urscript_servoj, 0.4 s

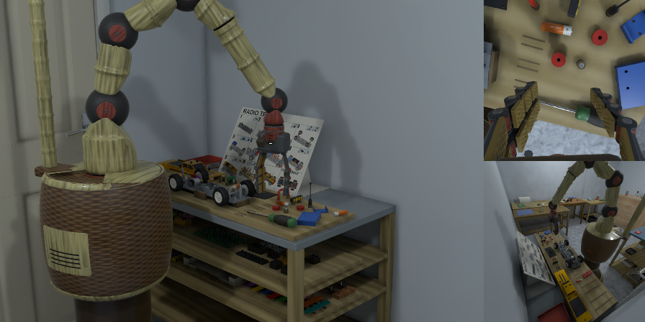R joints 54 11 39 97 1 33 -54, 326 -405 106, 0 1 -100, 0 -100 -1, 72. Torso joints 250. Camera -1469 -1260 697, 85 46 -25, 47 -88 -1
servoj([0.9450, 0.2004, 0.6812, 1.6890, 0.0106, 0.5819, -0.9505])
rq_move(115)
set_torso([0.250])

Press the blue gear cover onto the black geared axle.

servoj([1.0321, 0.3906, 0.6181, 1.4727, -0.0079, 0.6568, -1.1868])
